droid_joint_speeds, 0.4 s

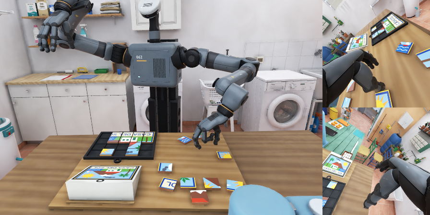R joints 92 79 -52 112 87 -92 55, 562 -200 453, 0 0 -100, 100 0 0, 96, tips 17 -13 122, 29 106 123, 6 107 125, -18 107 121. L joints -2 81 -5 114 104 -59 -45, 473 351 67, 0 1 -100, -48 88 1, 57, tips 17 -10 124, 27 -84 125, 6 -84 125, -13 -40 67. Torso joints 717. Base. Camera 1251 410 497, -90 -29 -34, -29 96 -3

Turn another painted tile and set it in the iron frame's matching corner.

[0.00, 0.01, 0.00, 0.00, 0.00, 0.00, 0.00, 0.00, 0.000, 0.000, 0.000, 0.000, 0.000, 0.000, 0.000, 0.000, 0.000, 0.000, 0.000, 0.000, 0.17, -0.16, 0.02, -0.59, 0.29, -0.57, -0.93, 0.40, 0.000, 0.000, 0.000, 0.000, 0.000, 0.000, 0.000, 0.000, 0.000, 0.000, 0.000, 0.000, 0.000, 0.000, 0.000, 0.000]
